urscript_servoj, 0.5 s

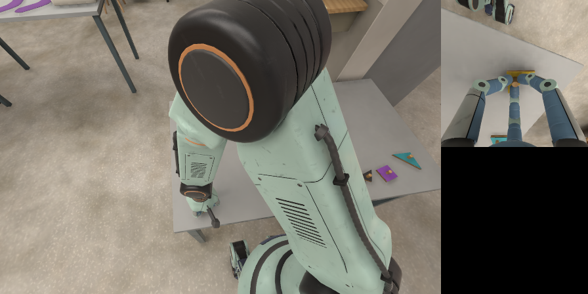R joints -44 31 137 -36 9 -1, 212 232 25, 0 -1 -100, 17 99 -1, 11, tips 0 -12 147, 13 7 147, -11 6 147. Torso joints 287. Base. Head -8 60. Camera 38 201 722, 49 -7 -87, -14 -99 0
servoj([-0.7710, 0.5395, 2.3923, -0.6203, 0.1535, -0.0226])
rq_move(236)
set_thumb([0.000, -0.012, 0.147])
set_index([0.013, 0.007, 0.147])
set_middle([-0.011, 0.006, 0.147])
set_torso([0.287])
set_base([0.000, 0.000, 0.0000])
set_head([-0.1413, 1.0475])

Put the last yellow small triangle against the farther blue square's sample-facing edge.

servoj([-0.7742, 0.4916, 2.4019, -0.5063, 0.1861, -0.1356])
rq_move(255)
set_thumb([0.000, -0.001, 0.141])
set_index([-0.002, -0.001, 0.139])
set_middle([0.004, -0.002, 0.138])
